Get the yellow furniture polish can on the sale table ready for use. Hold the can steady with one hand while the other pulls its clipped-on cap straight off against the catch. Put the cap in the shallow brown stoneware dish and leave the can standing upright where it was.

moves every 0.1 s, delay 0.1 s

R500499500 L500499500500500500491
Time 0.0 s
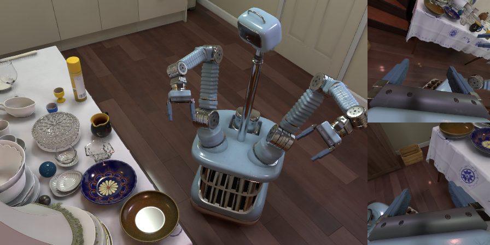C543 R505755529512561422403489477094e543735639 L626744479419554477459477588094e670731570

R494499504499502500500 L496498502
R484498510498505501500 L490497505499501501500
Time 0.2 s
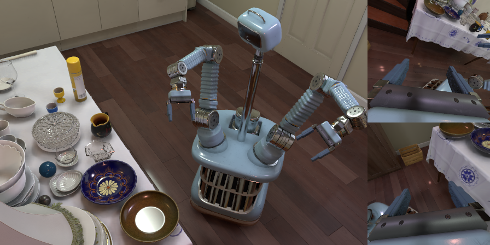C543 R505755529512561421403489477094e543735639 L626744479419554477459476588086e670731570

R471497518496510501500 L480494509498503502500
R459497525495515502500 L472493511497504503500
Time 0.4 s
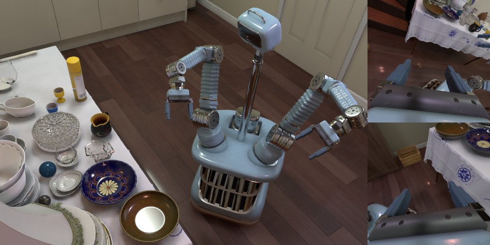C543 R501754531508559420402488482094e544736639 L623744480419553477460477589085e670731571

R450497530494518502500 L465491514496504503500
R446496533493519502500 L461491516496505504500
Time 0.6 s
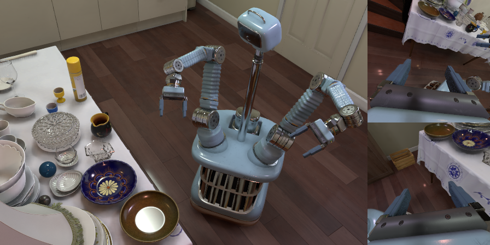C543 R492754536498556417401487493094e546737640 L617743482417551478463478590085e671731572

R445496534493520502500 L458490518496505504500
R445496535493520503500 L457490518496506504500
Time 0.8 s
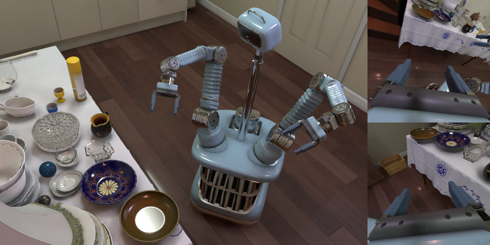C543 R481753542487552416401486506094e549737641 L609741485415549480467480592085e671731573

R445496535493520503500e503502502 L457490518495506504500
R445496535493520503500 L458491517495506505500
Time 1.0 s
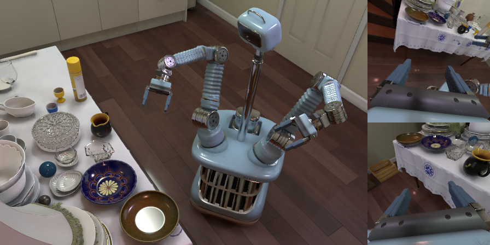C543 R470753548475548416403485520094e550738641 L600739488413546482471482594085e671732574

R445496535493520503500 L458491517496505505500
R444496536493521503500 L458490517496505505500
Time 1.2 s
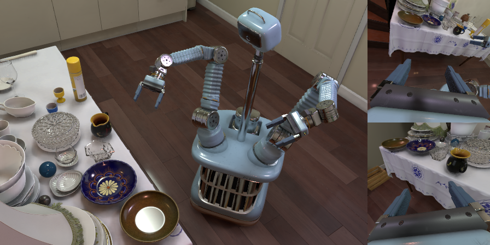C543 R459752555463543418407485533094e550738642 L592738491411543483475484596085e671732574

R445496536493521502500 L458490517496505504500
R446496536493520502500 L459490517495505504500
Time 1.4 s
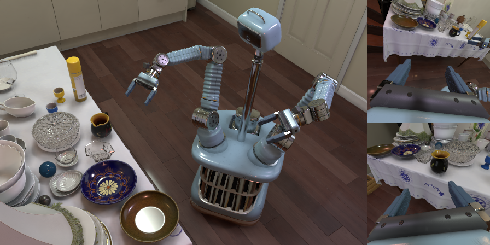C543 R448752561451538421413485547094e549737641 L583736494409540485479486597085e671732573

R445495536493520503500 L459490517495506505500
R446495536492520503500 L459490517496506505500
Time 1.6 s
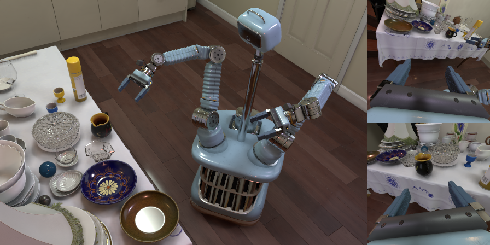C543 R437751568441534427420487559094e547736640 L575734498408537487482489598085e671731571

R446496537492520503500 L459491517496505505500
R447496537493520503500 L459491517496505504500
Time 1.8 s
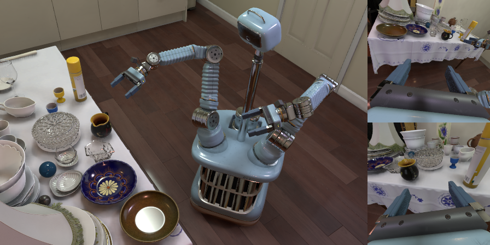C543 R426751575431529434429489569094e543736639 L566733501406534490487492599085e670730568

R447495538493520503500 L460490517496505504500
R448495537493520502500 L463491515496505504500
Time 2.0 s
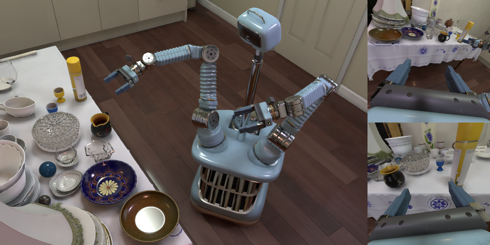C543 R415750582423525442439492578094e539735639 L558731504405532493490494599085e668729565

R451496534493519502500 L468492514496504504500
R458496530494517502500 L473493511497504503500
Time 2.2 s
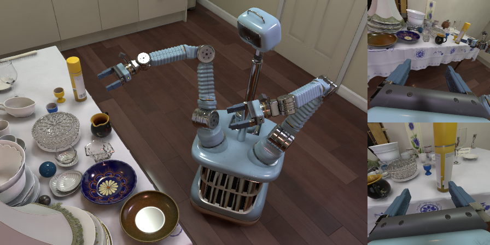C543 R405750589415522452449495586094e534735637 L550730507404529495494497600085e666728561

R468496523496513502500 L480494509498503503500
R478496516497509502500 L487495506
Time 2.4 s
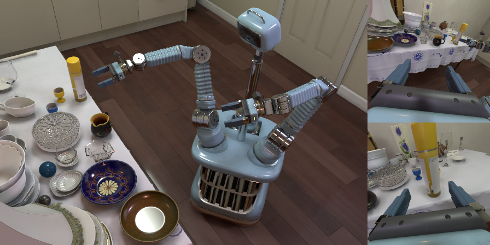C543 R397750595410519460459498591094e528734636 L545728508404527497496499600085e665727558

R487497509498506501500 L493497504499501501500
R494498504
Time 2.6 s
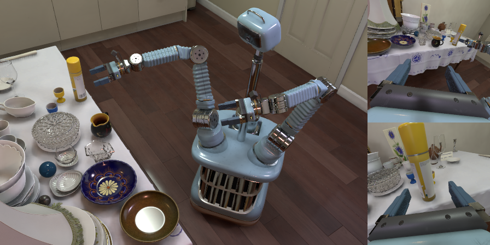C543 R392749598408518464464500593094e525735635 L542728509404526497497499600085e663727557

hold
R501497500
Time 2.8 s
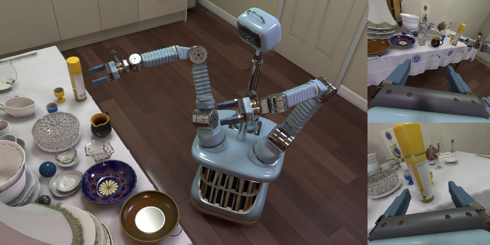C543 R391749598408518466465500594094e524734635 L542728510404526498498500600085e663727556

hold
hold
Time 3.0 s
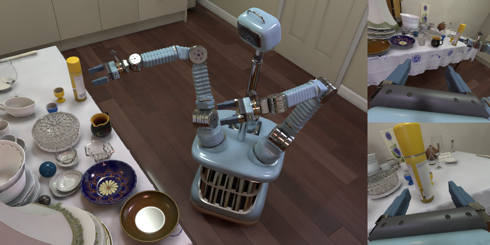C543 R391749598408518466465500594094e524734635 L542728510404526498498500600085e663727556

hold
hold
L502498500
R502497500
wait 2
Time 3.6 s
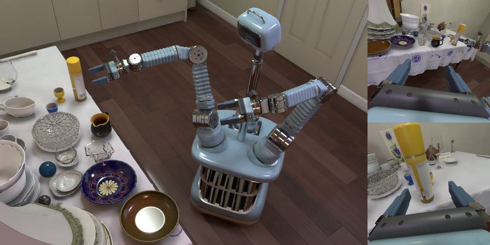C543 R392749598408518466465500594094e524734635 L542728510404526498498500600085e663727556

L501498500
hold
R500498499
R497500494
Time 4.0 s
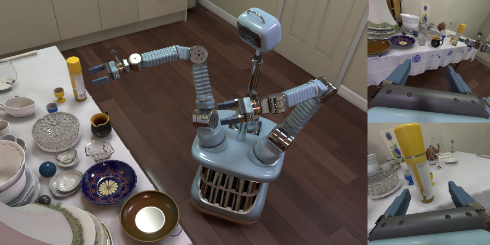C543 R392749598408518466465500594094e524734635 L542728510404526498498500600085e663727556

R492503487
R484506480
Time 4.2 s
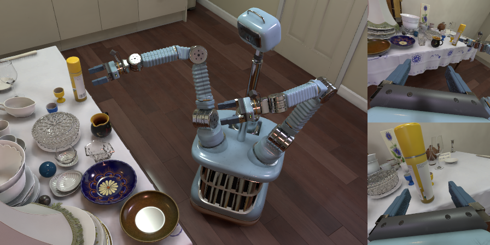C543 R391749597408518466465500594094e523734634 L542728510404526498498500600085e663727556

R476508476
R470505479 L501499500
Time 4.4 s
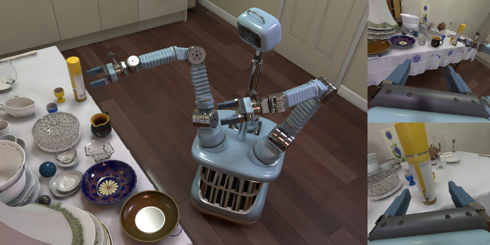C543 R388751593408518466465500594094e520735633 L542728510404526498498500600085e663727556

R469501485
R472498490
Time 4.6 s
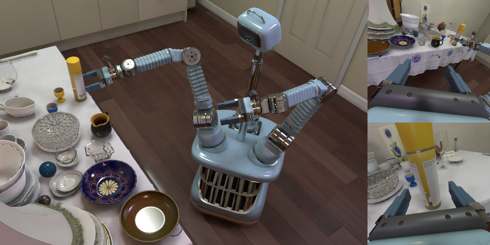C543 R382752589408518466465500594094e513735631 L542728510404526498498500600085e663727556

R476498492
R482497494
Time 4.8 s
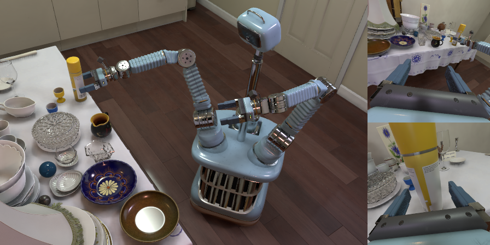C543 R376752586408518466465500594094e507736628 L542728510404526498498500600085e663727556

R487497496
hold
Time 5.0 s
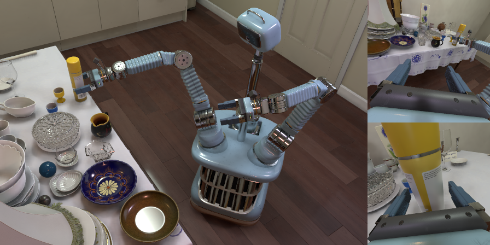C543 R372752584408518465465500594094e504736625 L542728510404526498498500600085e663727556

R498498499
hold
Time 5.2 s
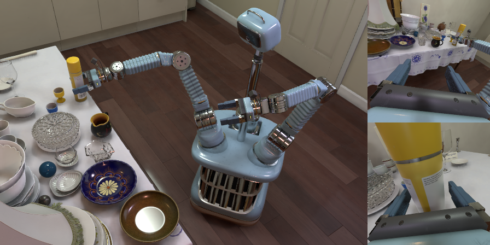C543 R370752584408518466465500594094e502737624 L542728510404526498498500600085e663727556

R501498500500500501460
R501498501500500501460
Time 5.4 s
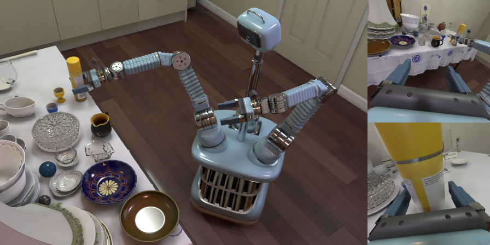C543 R370752584408518466465500594094e502737623 L542728510404526498498500600085e663727556

R501498501500500500460
R501498500500500500460
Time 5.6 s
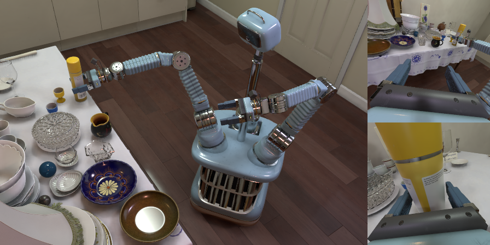C543 R370752584408517466465500594074e502737624 L542728510404526498498500600085e663727556

R502498500500500500490
R502498501500500500490
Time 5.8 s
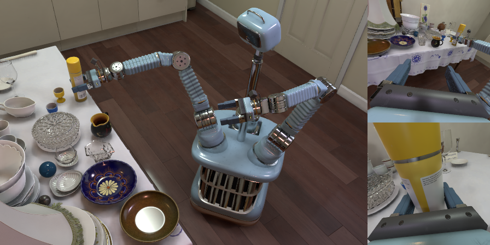C543 R370752584408517466465500594065e502737624 L542728510404526498498500600085e663727556

R502496501500500500490
R502488501
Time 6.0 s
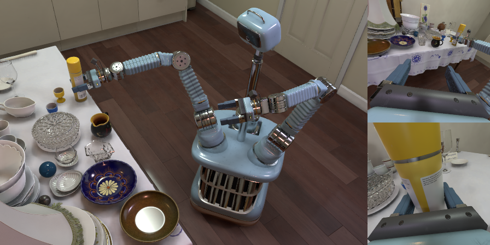C543 R370752584408517466465500594065e502737624 L542728510404526498498500600085e663727556

R506480502500499500500
R521479507500495500500e517495507
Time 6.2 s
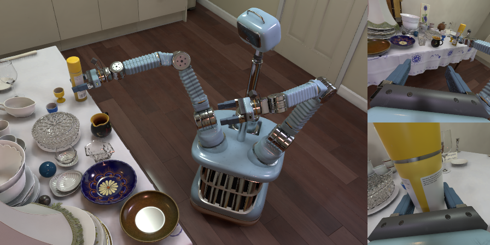C543 R370751584408517466465500594065e502736623 L542728510404526498498500600085e663727556

R536483515500491500500
R549489519499488500500
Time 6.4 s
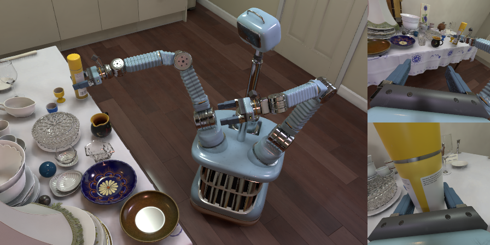C543 R373748585409518464463500593065e505735623 L542728509404526498498500600085e663727556

R555494515499485500500 L501498501
R558498503500483500500 L498498501
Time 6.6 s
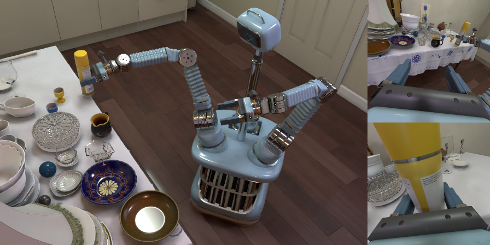C543 R382746589412518457456500590065e512736631 L542728510404526498498500600085e663727556

R559501490500482500500 L494497503
R555503474500482500500 L490497504
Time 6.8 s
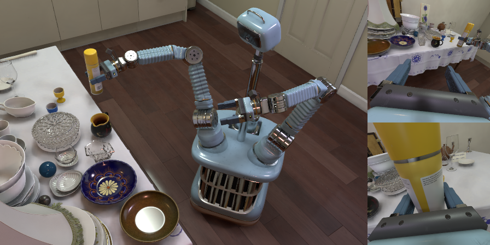C543 R393746591417518448447500585065e520738639 L542727510404526498498500600085e663727556

R550505464500482500500 L486496505
R546506457500482500500 L481495506
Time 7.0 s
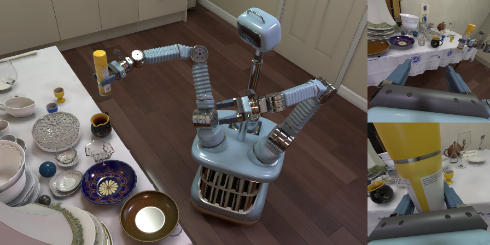C543 R404747587423518438437500578065e526740644 L540727511404526498498500600085e662727555

R545506455500483500500e507513516 L478495508500500501500
R545506454500483500500e504512515 L476494509
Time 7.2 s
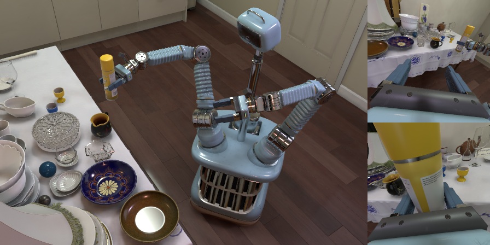C543 R413748579431518430429500570065e529742647 L536726511404527498498500600085e660726552

R545505455500483500500e502510512 L475493509
R546506455499483500500e499509510 L474493510
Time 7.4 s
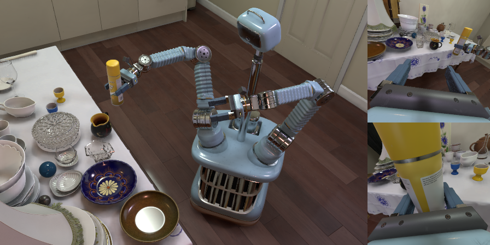C543 R422750570439518423422500562065e530744650 L531726513403526498498500600085e658726550

R546506456499483500500 L473494510
R546505456500483500500 L473494510
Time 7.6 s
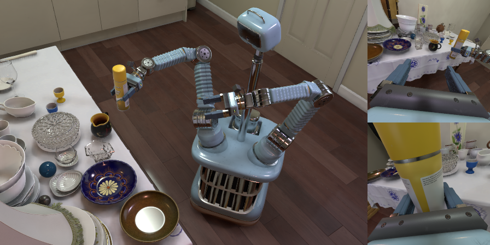C543 R431752562448518416415500553065e530746652 L525725515403526498498500600085e654725546

R545505456500483500500 L474494510
R546505456500483500500 L475493510
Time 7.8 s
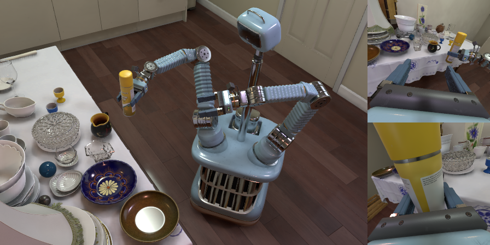C543 R440753554458518411410500543065e529747653 L519724516403526498498500600085e651725542

R546506457499483500500 L474494509
R547506457499483500500 L476494509
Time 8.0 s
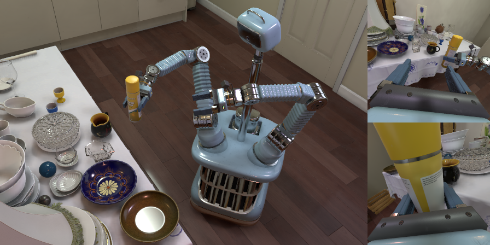C543 R449755545468518407406500533065e527748653 L514723518403526498498500600085e646725539

R546505457500483500500e474506500 L478494508
R547505457500483500500e471505496 L481494507
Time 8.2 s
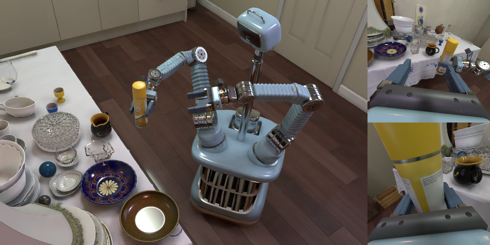C543 R458756537478517404403500522065e523749654 L509722520403526498498500600085e642725537

R544505460500484500500e470503493 L484496506
R540505464499486500500e471502491 L488496505
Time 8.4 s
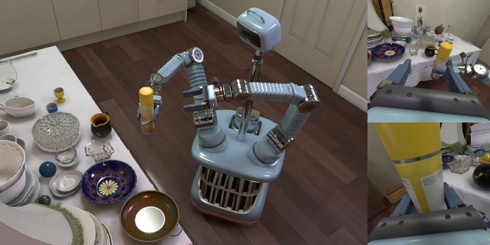C543 R467758529489518402401500511065e518750653 L505721521403526498498500600085e638725536

R534503470499488501500e474501490 L490496505e488498504
R526502478500491501500e479500491 L493497504
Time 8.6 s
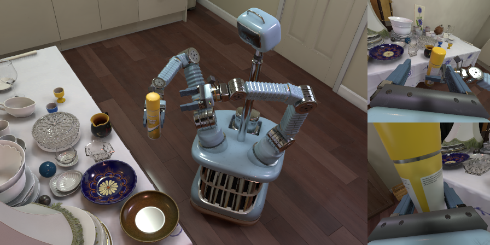C543 R475759522499518402400500501065e512750650 L502721522403526498498500600085e635725535

R518501485500494500500e486500493 L495497503
R510499493 L498498501
